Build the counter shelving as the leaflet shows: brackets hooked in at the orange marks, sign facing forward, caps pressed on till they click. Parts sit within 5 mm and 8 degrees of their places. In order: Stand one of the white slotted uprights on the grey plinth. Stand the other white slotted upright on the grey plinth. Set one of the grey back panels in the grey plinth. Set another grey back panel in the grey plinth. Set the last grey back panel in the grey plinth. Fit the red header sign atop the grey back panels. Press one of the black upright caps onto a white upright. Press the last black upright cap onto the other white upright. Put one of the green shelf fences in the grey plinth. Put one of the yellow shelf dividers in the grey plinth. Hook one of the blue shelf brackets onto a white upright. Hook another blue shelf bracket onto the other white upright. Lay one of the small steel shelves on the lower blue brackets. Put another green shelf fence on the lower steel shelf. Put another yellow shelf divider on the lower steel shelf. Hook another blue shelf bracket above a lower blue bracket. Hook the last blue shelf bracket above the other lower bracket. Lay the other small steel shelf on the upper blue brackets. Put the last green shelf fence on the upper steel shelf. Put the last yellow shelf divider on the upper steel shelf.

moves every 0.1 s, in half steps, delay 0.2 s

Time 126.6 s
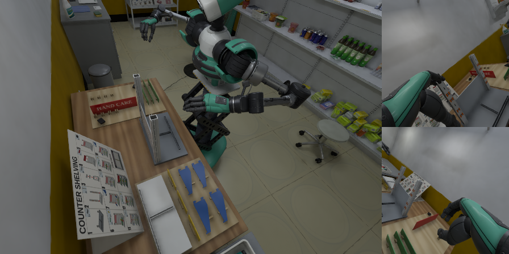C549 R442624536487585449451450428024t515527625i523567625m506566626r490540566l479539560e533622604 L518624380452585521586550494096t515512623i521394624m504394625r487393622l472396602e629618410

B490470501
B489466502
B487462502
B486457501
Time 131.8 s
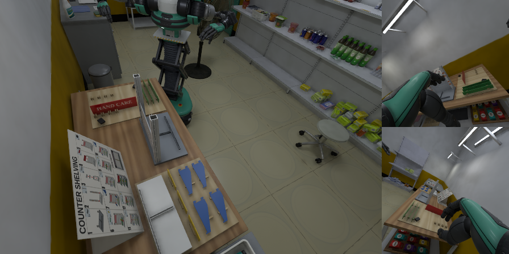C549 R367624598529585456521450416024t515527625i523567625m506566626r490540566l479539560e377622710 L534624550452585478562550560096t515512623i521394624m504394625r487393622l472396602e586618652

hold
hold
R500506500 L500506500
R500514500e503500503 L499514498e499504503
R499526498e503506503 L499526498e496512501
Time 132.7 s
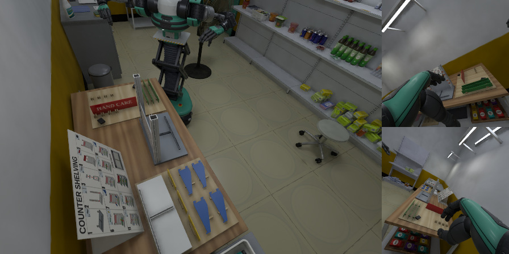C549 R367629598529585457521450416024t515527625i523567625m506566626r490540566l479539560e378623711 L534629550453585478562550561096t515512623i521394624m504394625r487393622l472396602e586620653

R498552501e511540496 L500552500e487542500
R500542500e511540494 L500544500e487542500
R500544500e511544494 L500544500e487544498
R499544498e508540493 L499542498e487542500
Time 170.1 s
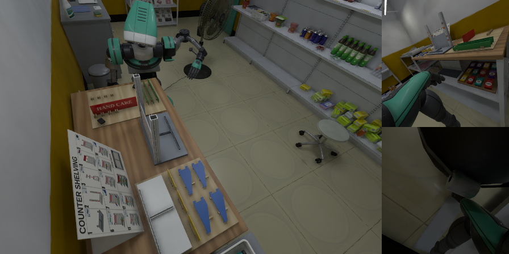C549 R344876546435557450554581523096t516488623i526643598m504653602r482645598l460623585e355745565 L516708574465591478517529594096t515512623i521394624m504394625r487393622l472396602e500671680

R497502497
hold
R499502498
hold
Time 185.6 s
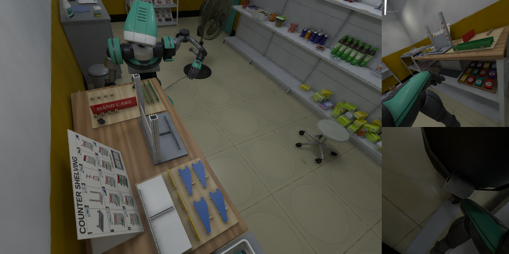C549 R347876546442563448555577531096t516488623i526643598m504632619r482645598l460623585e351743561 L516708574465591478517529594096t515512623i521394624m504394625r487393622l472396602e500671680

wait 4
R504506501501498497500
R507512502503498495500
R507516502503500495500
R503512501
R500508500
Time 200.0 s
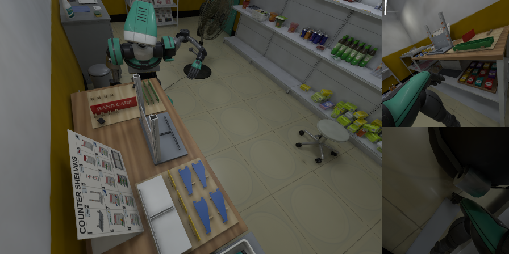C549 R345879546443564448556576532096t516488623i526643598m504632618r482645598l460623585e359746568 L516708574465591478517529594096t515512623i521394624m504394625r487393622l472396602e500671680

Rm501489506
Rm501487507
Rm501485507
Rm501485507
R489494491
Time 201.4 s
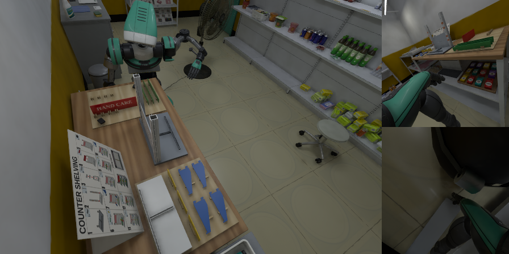C549 R344876546444565448557575534096t516488623i526643598m501633618r482645598l460623585e348742561 L516708574465591478517529594096t515512623i521394624m504394625r487393622l472396602e500671680

Rm507485507
Rm508485507
Rm504485507
R503496501m499504498
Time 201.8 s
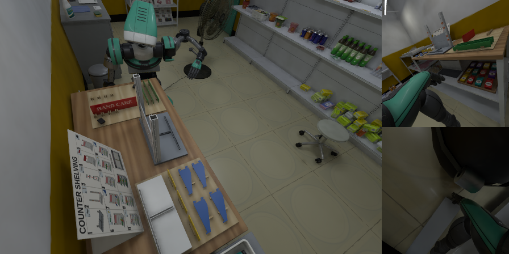C549 R344876545444565448556576534096t516488623i526643598m505633618r482645598l460623585e348742561 L516708574465591478517529594096t515512623i521394624m504394625r487393622l472396602e500671680

R500490500m496510496
R498484501m496510495
R498484501
R497484499
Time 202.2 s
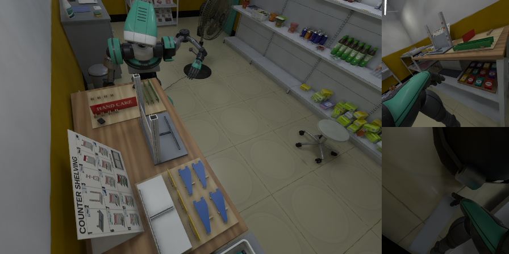C549 R343875544442563448555577532096t516488623i526643598m507624622r482645598l460623585e347742560 L516708574465591478517529594096t515512623i521394624m504394625r487393622l472396602e500671680

R497486499e485488482
R498490501
hold
R501498502
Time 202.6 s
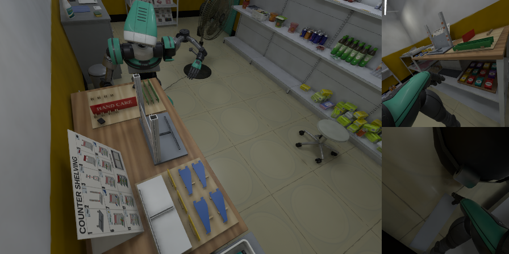C549 R342871544442563448555577532096t516488623i526643598m505629619r482645598l460623585e343739557 L516708574465591478517529594096t515512623i521394624m504394625r487393622l472396602e500671680

hold
hold
hold
hold
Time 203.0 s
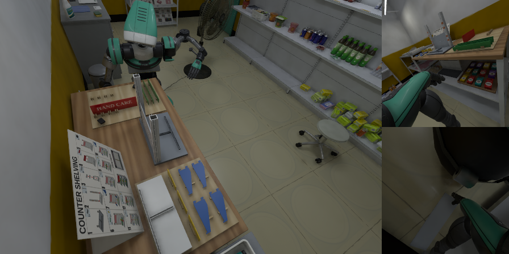C549 R342871544442563447555577532096t516488623i526643598m505630619r482645598l460623585e342739556 L516708574465591478517529594096t515512623i521394624m504394625r487393622l472396602e500671680

R509506509
R517512520
R521520525
R516528518
R513530513
R506524506
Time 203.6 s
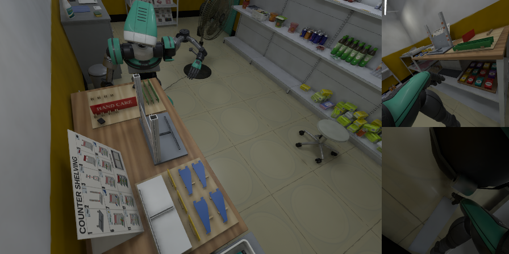C549 R345873547442563448555577531096t516488623i526643598m505630619r482645598l460623585e346741559 L516708574465591478517529594096t515512623i521394624m504394625r487393622l472396602e500671680

R500516500
R499512496
R496506493
R492502494
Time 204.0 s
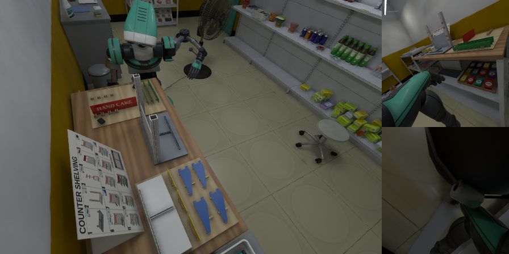C549 R346878549442563448555577532096t516488623i526643598m505630619r482645598l460623585e356745566 L516708574465591478517529594096t515512623i521394624m504394625r487393622l472396602e500671680

R487498494
R489498493
R485498492
R482500497m499500500
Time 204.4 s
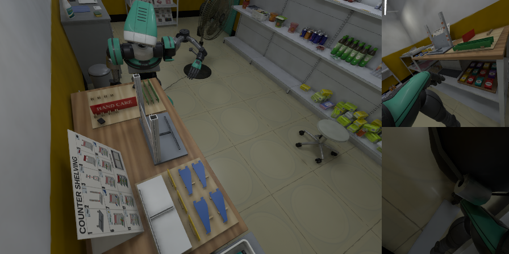C549 R345879548442563448555577532096t516488623i526643598m505630619r482645598l460623585e359746569 L516708574465591478517529594096t515512623i521394624m504394625r487393622l472396602e500671680

R480500503m499500501
R477498508m500498503
R476498510m504496504
R476498510m510495505
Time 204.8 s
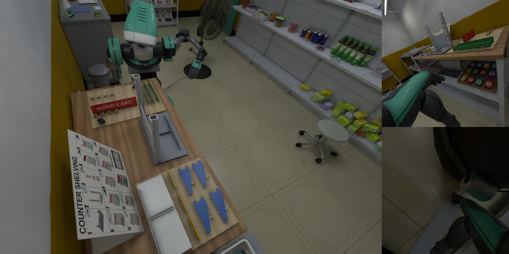C549 R343879548443564448556576532096t516488623i526643598m501631618r482645598l460623585e358746569 L516708574465591478517529594096t515512623i521394624m504394625r487393622l472396602e500671680

R477500512m511493505
R476498510m510493503
R479498507m511498500
Rm510503496
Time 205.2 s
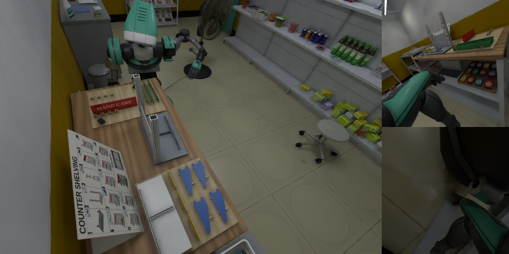C549 R341879550444565448558575532096t516488623i526643598m500630621r482645598l460623585e355746569 L516708574465591478517529594096t515512623i521394624m504394625r487393622l472396602e500671680

Rm505504495
Rm501505495
R496500501m493504497
Rm489503500
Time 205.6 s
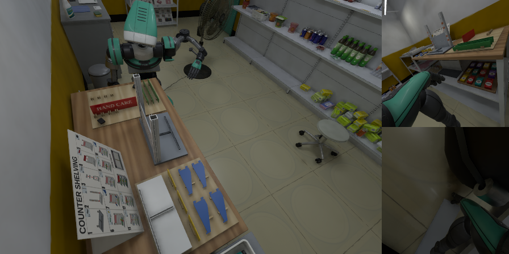C549 R338879551443564448557576532096t516488623i526643598m511630618r482645598l460623585e354746569 L516708574465591478517529594096t515512623i521394624m504394625r487393622l472396602e500671680

Rm489497504
R501498497499496503500m490494505
R504498486503480508500m493494505
R506496475506466511500m499493505
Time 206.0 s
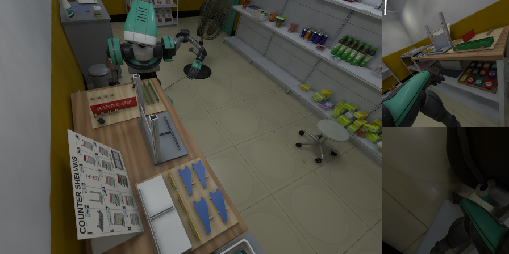C549 R338879551443563448556577532096t516488623i526643598m502633617r482645598l460623585e356746570 L516708574465591478517529594096t515512623i521394624m504394625r487393622l472396602e500671680

R504496473503472509500m506495504
R495496478m510497501
R488496483m511501498
R482496485m511505495
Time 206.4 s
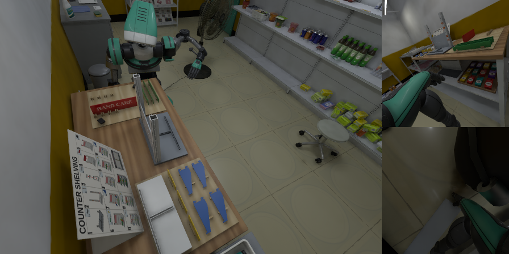C549 R340879549451564442547576545096t516488623i526643598m499628621r482645598l460623585e356746569 L516708574465591478517529594096t515512623i521394624m504394625r487393622l472396602e500671680

R484496491496500508500m511502496
Rm510498499
R493498498m506493504
Rm499493506
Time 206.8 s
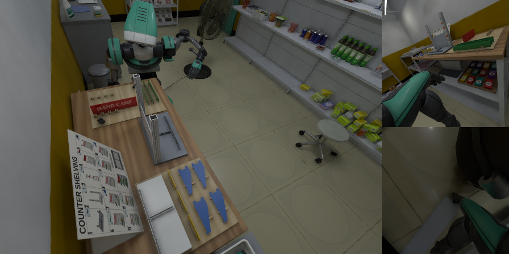C549 R339879547451565442547576545096t516488623i526643598m507634615r482645598l460623585e355745567 L516708574465591478517529594096t515512623i521394624m504394625r487393622l472396602e500671680

Rm493495506
Rm489495505
R489498497m489494505
R485498499m490493505
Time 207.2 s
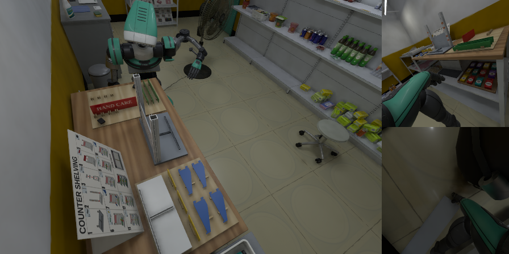C549 R339879547451565442547576545096t516488623i526643598m508632617r482645598l460623585e355745568 L516708574465591478517529594096t515512623i521394624m504394625r487393622l472396602e500671680

R483496499m491492505
R482496496m495493504
Rm502494502
R489496491m510498501
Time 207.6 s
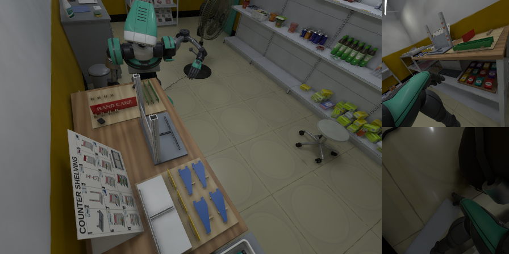C549 R338879549452566442546575547096t516488623i526643598m498630620r482645598l460623585e354745568 L516708574465591478517529594096t515512623i521394624m504394625r487393622l472396602e500671680

Rm511500499
Rm511498500
Rm511496501
Rm510492504
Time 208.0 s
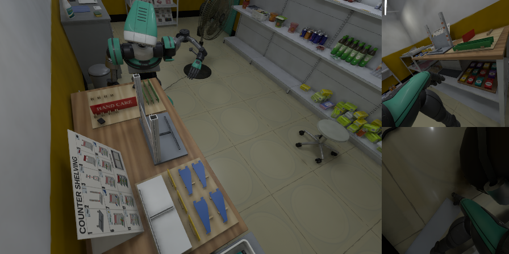C549 R337879549452565442547575546096t516488623i526643598m499632618r482645598l460623585e354745568 L516708574465591478517529594096t515512623i521394624m504394625r487393622l472396602e500671680

R490498495m510489506
R494498489496496508500m510491506
R496496482497494509500m509494505
R494496481m507494505
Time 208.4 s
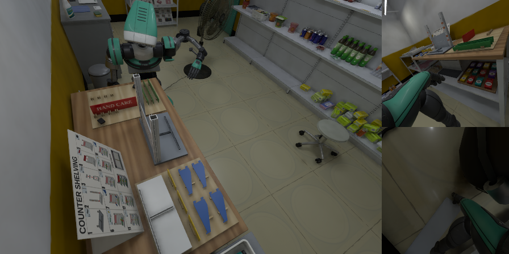C549 R337879549451565442547576545096t516488623i526643598m504632617r482645598l460623585e354745569 L516708574465591478517529594096t515512623i521394624m504394625r487393622l472396602e500671680

R490496482m502494505
Rm496494505
R484494484m491496504
Rm490497502
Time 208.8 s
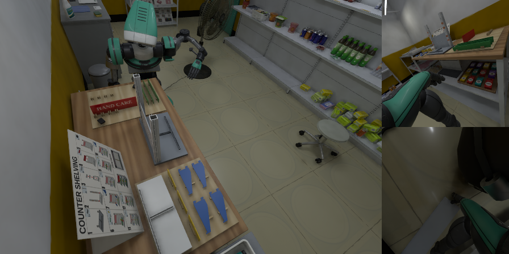C549 R339880548453567443547574548096t516488623i526643598m510629620r482645598l460623585e356746568 L516708574465591478517529594096t515512623i521394624m504394625r487393622l472396602e500671680

Rm490498501
Rm490498499
R492490484m490498499
R493484485m490496500
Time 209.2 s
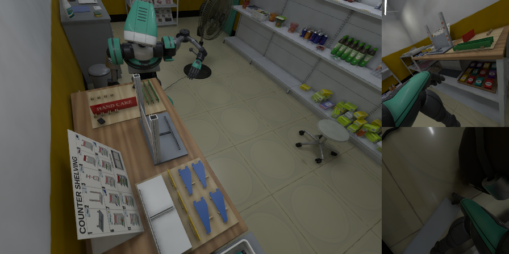C549 R338880548454568443547573550096t516488623i526643598m505630620r482645598l460623585e355745568 L516708574465591478517529594096t515512623i521394624m504394625r487393622l472396602e500671680

R496482489m494493503
R496484493m504488508
R494484494m511488508
R494486494
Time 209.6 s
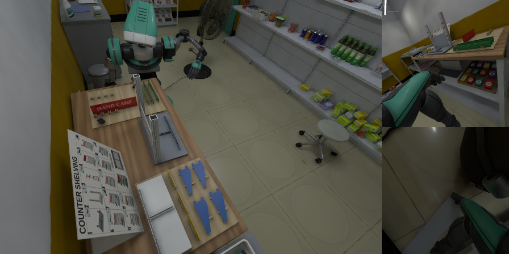C549 R338878547452565441544576548096t516488623i526643598m495637614r482645598l460623585e350744564 L516708574465591478517529594096t515512623i521394624m504394625r487393622l472396602e500671680

hold
hold
hold
R491490492
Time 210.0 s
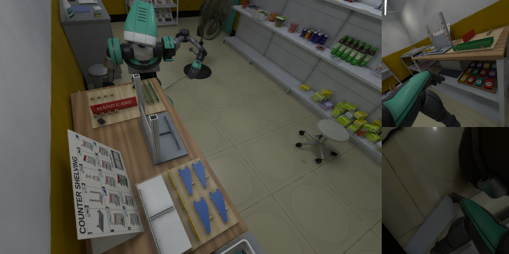C549 R338876547451564440544577547096t516488623i526643598m506636615r482645598l460623585e346742561 L516707574465591478517529594096t515512623i521394624m504394625r487393622l472396602e500671680

R491482492
R489480491e479486475
R489480491
R489480491
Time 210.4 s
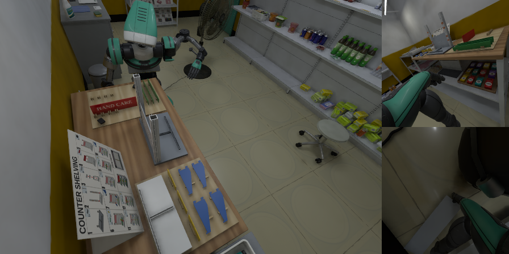C549 R338874547451564440544577546096t516488623i526643598m506636615r482645598l460623585e344741559 L516708574465591478517529594096t515512623i521394624m504394625r487393622l472396602e500671680

R491480491
R491486492497500505500
hold
R491498492
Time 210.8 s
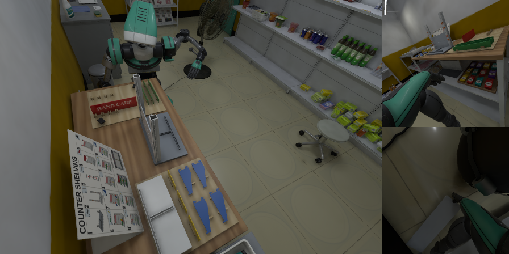C549 R338870546452564440544577547096t516488623i526643598m506636615r482645598l460623585e340738555 L516708574465591478517529594096t515512623i521394624m504394625r487393622l472396602e500671680

hold
R491498492
R491490491
R491482491
R489478491
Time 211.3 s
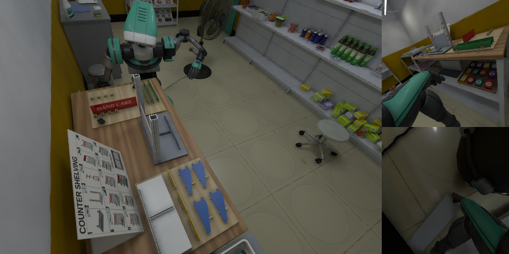C549 R338870546451564440544577547096t516488623i526643598m505636615r482645598l460623585e339737554 L516708574465591478517529594096t515512623i521394624m504394625r487393622l472396602e500671680

R489476491
R490476489
R490478489
R489486491
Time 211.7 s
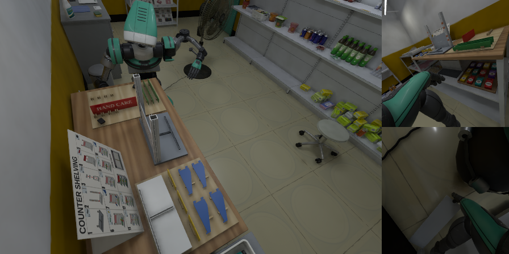C549 R337866546452564440544577547096t516488623i526643598m505636615r482645598l460623585e335734552 L516708574465591478517529594096t515512623i521394624m504394625r487393622l472396602e500671680

hold
hold
hold
R491492491
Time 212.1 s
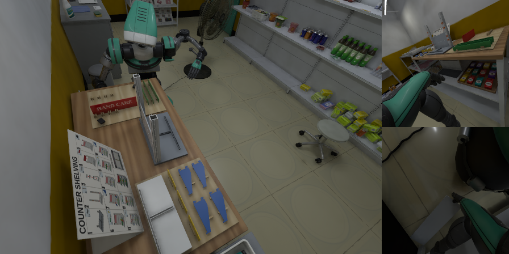C549 R337863545452564440544577547096t516488623i526643598m505636615r482645598l460623585e332732550 L516708574465591478517529594096t515512623i521394624m504394625r487393622l472396602e500671680

R491484491
R490480489
R488480489
R488480489
R488480489
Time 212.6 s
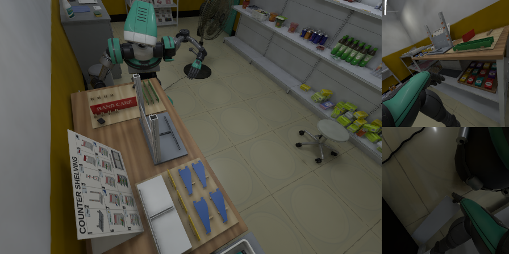C549 R337861545452564440544577547096t516488623i526643598m505636616r482645598l460623585e330730549 L516708574465591478517529594096t515512623i521394624m504394625r487393622l472396602e500671680

R488482489
R488482489
hold
hold
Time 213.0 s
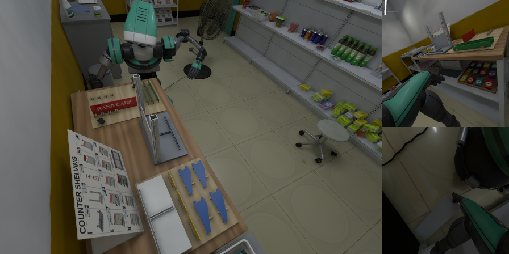C549 R336857544452564440544577547096t516488623i526643598m505636616r482645598l460623585e327727548 L516708574465591478517529594096t515512623i521394624m504394625r487393622l472396602e500671680

hold
R491490491
R487482487
R485478486
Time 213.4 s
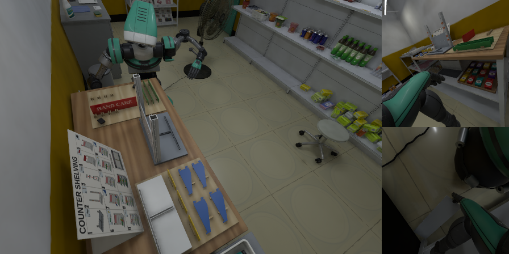C549 R335855544452564440544577547096t516488623i526643598m505636616r482645598l460623585e326726547 L516708574465591478517529594096t515512623i521394624m504394625r487393622l472396602e500671680

R485480488
R485480486
R487480485
R487478485
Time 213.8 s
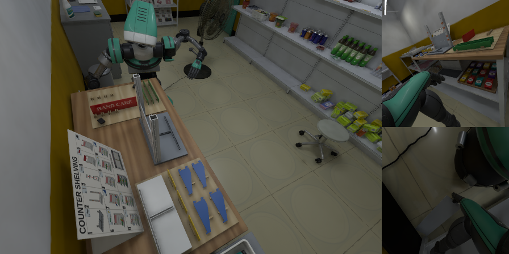C549 R334851543452564440544577547096t516488623i526643598m505635616r482645598l460623585e323723546 L516708574465591478517529594096t515512623i521394624m504394625r487393622l472396602e500671680

R485480486
hold
R491496491
hold
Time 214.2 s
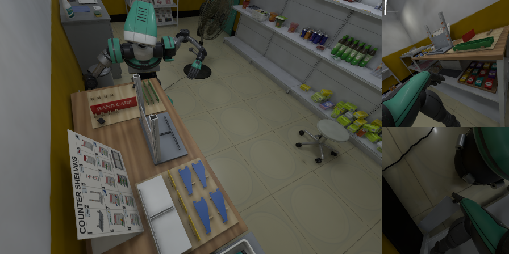C549 R333847541452564440544577547096t516488623i526643598m505635616r482645598l460623585e320719545 L516708574465591478517529594096t515512623i521394624m504394625r487393622l472396602e500671680

hold
R490492489e502496493
R487484485
R484480484
R485480486
R484482484
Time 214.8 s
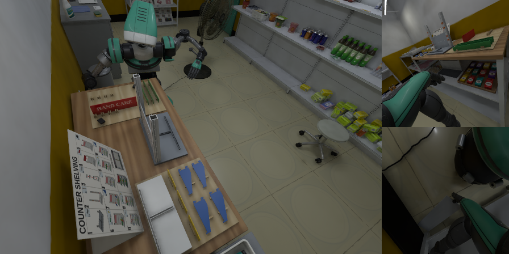C549 R333845540452564440544577547096t516488623i526643598m505635616r482645598l460623585e319717544 L516708574465591478517529594096t515512623i521394624m504394625r487393622l472396602e500671680

R484482484
R484482484
R484482484496502506500
R487488487
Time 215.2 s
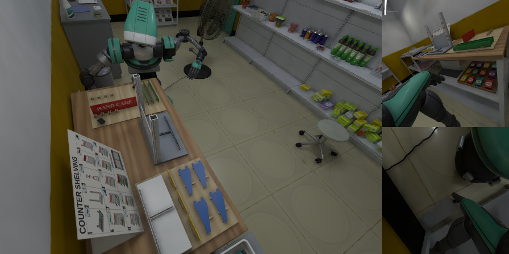C549 R331842539452564440544577547096t516488623i526643598m505635616r482645598l460623585e316714543 L516708574465591478517529594096t515512623i521394624m504394625r487393622l472396602e500671680

hold
hold
hold
R490494489
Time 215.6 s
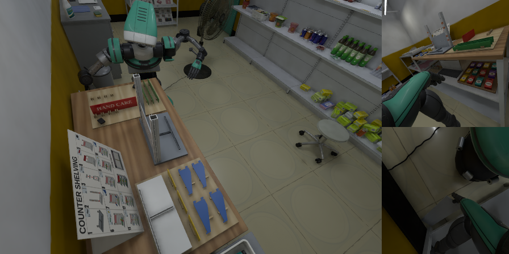C549 R330839538452564440544577547096t516488623i526643598m505635616r482645598l460623585e315711543 L516708574465591478517529594096t515512623i521394624m504394625r487393622l472396602e500671680

R486488484
R484484482
R484482482
R484484482
R484484482
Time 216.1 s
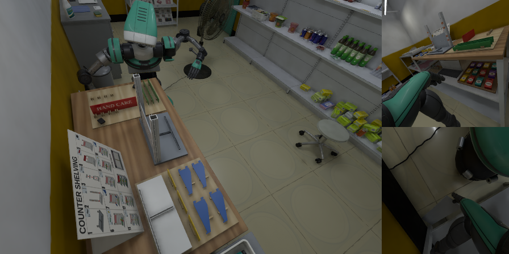C549 R329837536452564440544577547096t516488623i526643598m505635616r482645598l460623585e313709543 L516708574465591478517529594096t515512623i521394624m504394625r487393622l472396602e500671680

R482484483
R482484483
hold
R490498489
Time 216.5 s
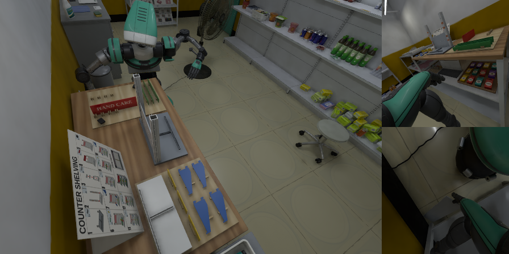C549 R327833534452564440544577547096t516488623i526643598m505634616r482645598l460623585e311706543 L516708574465591478517529594096t515512623i521394624m504394625r487393622l472396602e500671680

hold
hold
R489496491
R488488489492500509500
R487486487491500509500
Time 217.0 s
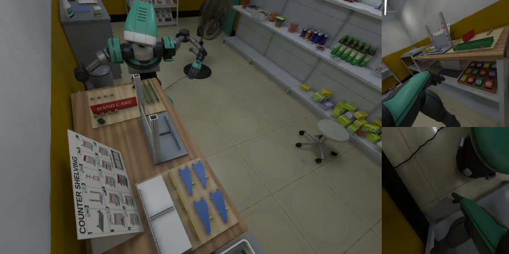C549 R326832533452564440544576547096t516488623i526643598m505634616r482645598l460623585e310704544 L516708574465591478517529594096t515512623i521394624m504394625r487393622l472396602e500671680

R487486487491500509500
R485486488491502509500
R487486487491502509500
R490492489492500509500
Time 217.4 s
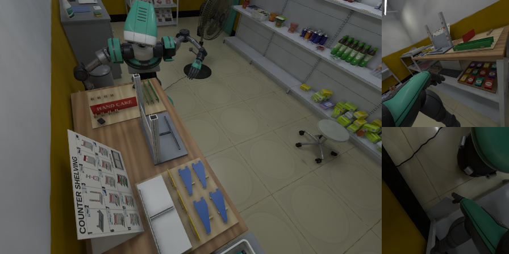C549 R325829532451562439542579545096t516488623i526643598m505633617r482645598l460623585e309703544 L516708574465591478517529594096t515512623i521394624m504394625r487393622l472396602e500671680

hold
hold
hold
R491496492492500509500
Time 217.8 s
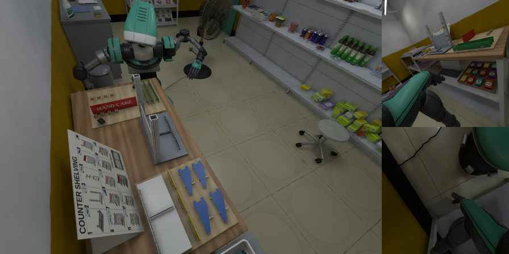C549 R324827531449559437541580543096t516488623i526643598m505632617r482645598l460623585e308702545 L516708574465591478517529594096t515512623i521394624m504394625r487393622l472396602e500671680

R491492491489500510500
R491488491487500513500
R491488491487502513500
R489490491487502513500
R489490491489500512500
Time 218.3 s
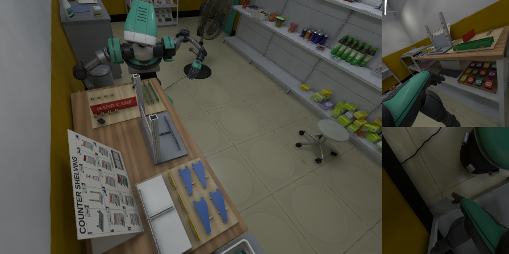C549 R324825530448556435538583541096t516488623i526643598m505632618r482645598l460623585e308701545 L516708574465591478517529594096t515512623i521394624m504394625r487393622l472396602e500671680

hold
hold
R492502494494500506500
hold
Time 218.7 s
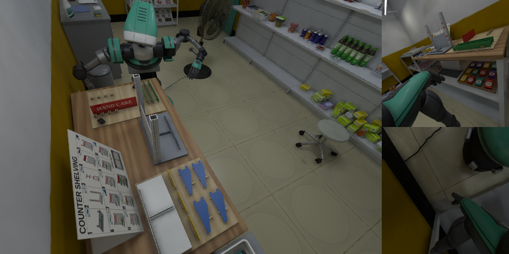C549 R323823530446551433535586537096t516488623i526643598m505628619r482645598l460623585e307701545 L516708574465591478517529594096t515512623i521394624m504394625r487393622l472396602e500671680

R492502494
hold
R491498492492502509500
R491492492489502512500
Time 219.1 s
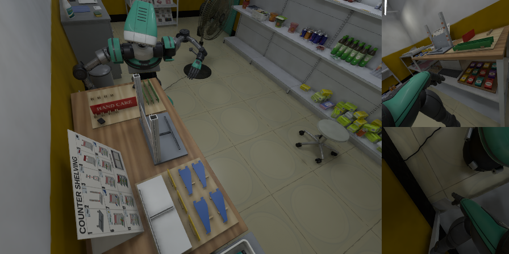C549 R323823530446550433535586536096t516488623i526643598m505628620r482645598l460623585e307701545 L516708574465591478517529594096t515512623i521394624m504394625r487393622l472396602e500671680

R491490492487500513500
R491490492487500513500
R492490494487500513500
R494490494487500513500
